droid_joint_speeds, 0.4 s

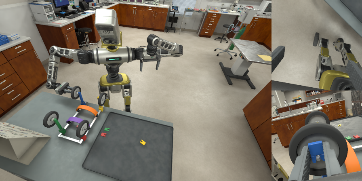R joints 93 129 -139 105 -10 80 45, 164 -351 170, 47 88 -1, 88 -47 1, 23. L joints 116 65 -72 128 -53 113 -107, 267 240 388, 0 0 -100, 0 -100 0, 110. Torso joints 478. Base. Camera 1003 -51 883, -71 19 -67, 22 97 5

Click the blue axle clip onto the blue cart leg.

[0.00, -0.01, 0.00, -0.01, -0.01, 0.01, -0.01, 0.64, 0.00, 0.00, 0.00, 0.00, 0.00, 0.00, 0.00, 0.00, 0.000, 0.000, 0.000, 0.000]
